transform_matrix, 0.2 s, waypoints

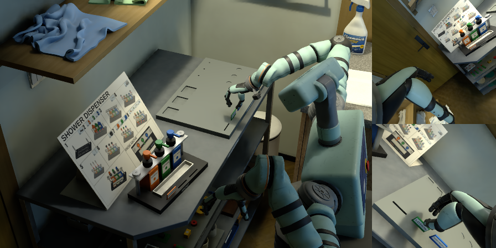R 454 -384 86, 12 -2 -99, 98 -15 12, 18, tips 13 24 105, 18 55 105, 3 55 106. L 301 382 316, 0 0 -100, -100 0 0, 81, tips 13 10 103, 18 -89 104, 3 -90 105. Base. Camera 102 1301 1329, 24 -75 -61, -96 -29 -2
right matrix: 0.151 0.982 0.117 0.454 0.989 -0.150 -0.015 -0.384 0.003 0.118 -0.993 0.086; gripper: 0.018; thumb: 0.013 0.024 0.105; index: 0.018 0.055 0.105; middle: 0.003 0.055 0.106
left matrix: 0.001 -1.000 -0.002 0.301 -1.000 -0.001 -0.001 0.382 0.001 0.002 -1.000 0.316; gripper: 0.081; thumb: 0.013 0.010 0.103; index: 0.018 -0.089 0.104; middle: 0.003 -0.090 0.105
base: 0.000 0.000 0.000

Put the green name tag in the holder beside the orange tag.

right matrix: 0.174 0.977 0.119 0.455 0.985 -0.173 -0.019 -0.395 0.002 0.121 -0.993 0.076; thumb: 0.013 0.025 0.105; index: 0.018 0.054 0.105; middle: 0.004 0.055 0.106
left matrix: 0.001 -1.000 -0.001 0.301 -1.000 -0.001 0.000 0.383 0.000 0.001 -1.000 0.315
base: -0.001 0.001 -0.001
